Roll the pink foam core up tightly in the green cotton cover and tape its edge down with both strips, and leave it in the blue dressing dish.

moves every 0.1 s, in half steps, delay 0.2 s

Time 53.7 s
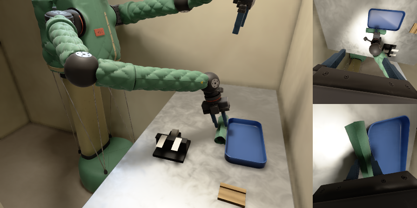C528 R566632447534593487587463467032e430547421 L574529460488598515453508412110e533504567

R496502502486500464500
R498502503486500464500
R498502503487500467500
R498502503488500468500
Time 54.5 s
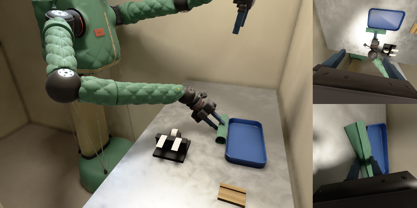C528 R565632448573563472559422477032e414559417 L574529460488598515453508412110e533504567

hold
hold
R496496502499500502512
R494490503
R487480506503500506500
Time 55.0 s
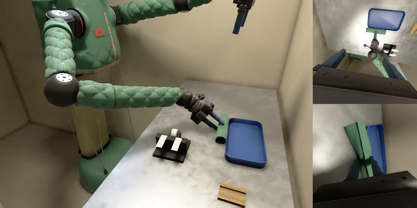C528 R565632448576558471554419479032e411563417 L574529460488598515453508412110e533504567

R481472510505500512500
R482466508509504517500e518462497
R485470505513510521500e528460500
R494476503521520528500e546464508
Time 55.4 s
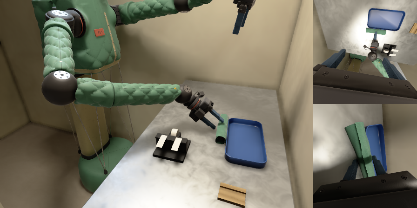C528 R563629449573562472558422477044e410560416 L574529460488598516453508412110e533504567

R499484502527530534500
R505484499530536536500
R507484500532538537500
R507484500532536537500
